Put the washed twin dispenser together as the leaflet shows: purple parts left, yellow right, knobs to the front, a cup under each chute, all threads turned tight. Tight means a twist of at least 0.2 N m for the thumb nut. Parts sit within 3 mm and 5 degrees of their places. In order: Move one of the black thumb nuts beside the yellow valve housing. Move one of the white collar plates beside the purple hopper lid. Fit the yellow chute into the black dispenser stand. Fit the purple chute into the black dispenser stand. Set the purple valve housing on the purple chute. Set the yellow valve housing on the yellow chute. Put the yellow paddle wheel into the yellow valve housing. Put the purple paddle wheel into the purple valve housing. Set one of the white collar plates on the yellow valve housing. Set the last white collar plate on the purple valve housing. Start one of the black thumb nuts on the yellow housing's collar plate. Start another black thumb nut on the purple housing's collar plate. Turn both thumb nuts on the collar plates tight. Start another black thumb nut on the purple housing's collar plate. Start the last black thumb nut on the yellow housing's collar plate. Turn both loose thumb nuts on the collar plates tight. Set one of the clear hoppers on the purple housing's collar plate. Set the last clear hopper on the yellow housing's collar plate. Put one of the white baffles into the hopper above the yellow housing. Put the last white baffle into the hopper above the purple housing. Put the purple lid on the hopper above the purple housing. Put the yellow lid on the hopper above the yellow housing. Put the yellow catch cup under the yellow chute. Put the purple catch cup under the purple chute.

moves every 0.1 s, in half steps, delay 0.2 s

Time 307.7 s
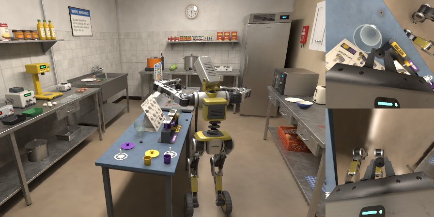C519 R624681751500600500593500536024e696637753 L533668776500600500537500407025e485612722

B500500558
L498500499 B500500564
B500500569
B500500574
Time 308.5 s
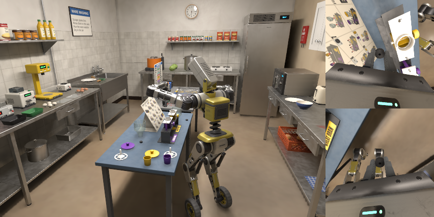C519 R591681755500600500572500570024e656637785 L497668741500600500571500429025e475613672

B500500579
B500500577
B500500574
B500500570
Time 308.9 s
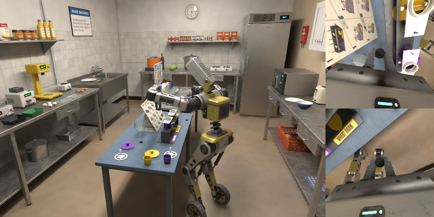C519 R569681749500600500550500586024e627637795 L483668711500600500587500451025e479613642

B500500565
R502498501 B500500559
B500500553
B500500545
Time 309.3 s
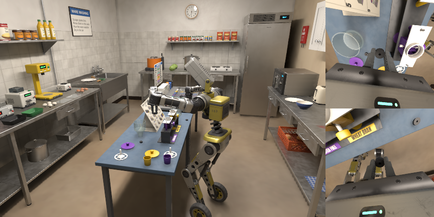C519 R557681743500600500534500594024e602637798 L478668690500600500594500467025e488613619

B500500537
B500500528
L500500503 B500500519
R502502501 B500500510
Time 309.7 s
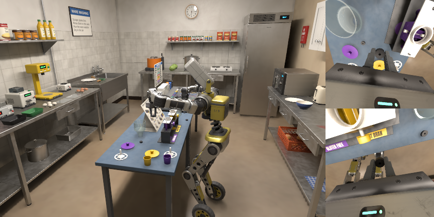C519 R549681737500600500523500597024e587637797 L477668676500600500598500478025e495613606

hold
R502500501
hold
hold
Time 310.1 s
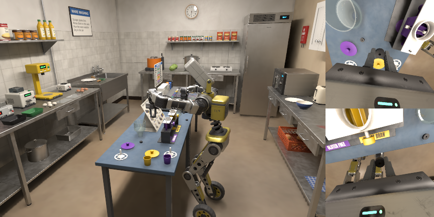C519 R548681736500600500521500598024e586637797 L477668674500600500598500480025e496612605

hold
R490490490500490500500 L510502497500510500500
R476480479500480500500 L519504495500522500500
R456470465500466500500 L532508492500538500500
R438466456500452500500 L544510489500552500500
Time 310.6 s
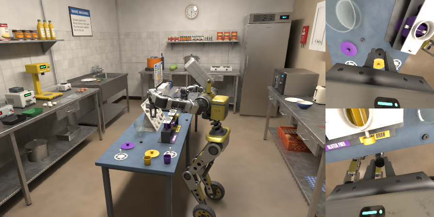C519 R546680735500600500516500599024e582636796 L479668674500600500597500474025e496613604

R424466455500442500500e428460453 L554508489500562500500e504508488
R417472460500438500500e436456452 L559508490501566498500e507502485
R420482469500444503500 L560506492501568498500
R426494477500454503500 L558504495500566500500
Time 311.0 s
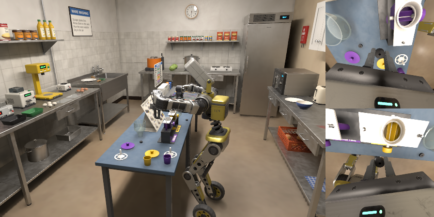C519 R532673726501600500479500598024e566629786 L489670672499600500578500438025e498614600

R445504489499468502500 L554504497498558499500
R464512497499480502500 L547506499498548499500
R483510502500490503500 L533508500500534500500
R494504501 L520508501500520500500
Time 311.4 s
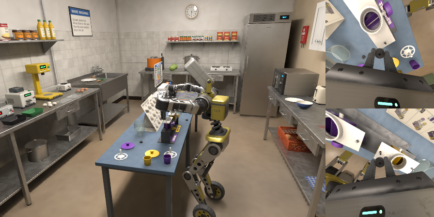C519 R518672722501600500450500587024e560629779 L501671671500600500542500409025e498615599

R500502500500500500500 L508506499
L503504500501502498500
hold
L500500500500500500500
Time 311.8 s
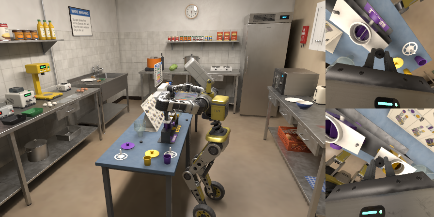C519 R517673722500600500447500585024e559629779 L505673671500600500529500404025e498616599

hold
hold
hold
R500506497 L497506500
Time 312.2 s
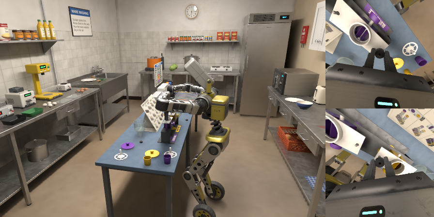C519 R517673722500600500448500585024e559629779 L505673671500600500529500404025e498616599

R500514497 L496514502
R498516499 L497518500
R500514500 L500514500
R500508500 L500508500
hold
